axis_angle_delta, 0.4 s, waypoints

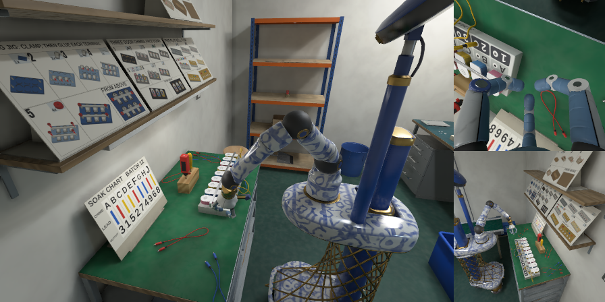R 483 134 100, 19 -35 -92, 19 93 -32, 20, tips 0 -18 133, 16 9 133, -16 9 132. Base. Camera 247 990 837, 23 -87 -43, -97 -26 0

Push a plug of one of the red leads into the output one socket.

position: -0.2 10.6 -0.1; rotation: -0.09 0.27 0.96 26.4; thumb: 0.0 -0.1 0.0; index: 0.0 0.0 0.0; middle: -0.1 0.1 0.0
base: 0.0 0.0 0.0
